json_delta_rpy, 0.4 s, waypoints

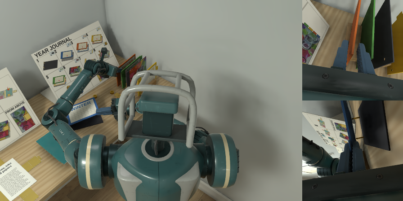R 443 257 63, 3 98 -18, 6 -18 -98, 3. L 695 184 119, 68 -46 -58, -56 -83 0, 18. Base. Camera -556 30 1071, 73 -1 -68, -1 -100 0

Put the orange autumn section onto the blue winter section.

{"right": {"position": {"x": 0.0, "y": 0.0, "z": -10.0}, "rotation": {"roll": 0.5, "pitch": 0.3, "yaw": 0.5}, "grip": 0.00}, "left": {"position": {"x": -0.9, "y": 0.1, "z": 0.9}, "rotation": {"roll": 0.1, "pitch": -0.2, "yaw": -0.4}, "grip": 0.00}, "base": {"forward": 0.1, "left": -0.2, "turn_left": 0.0}}
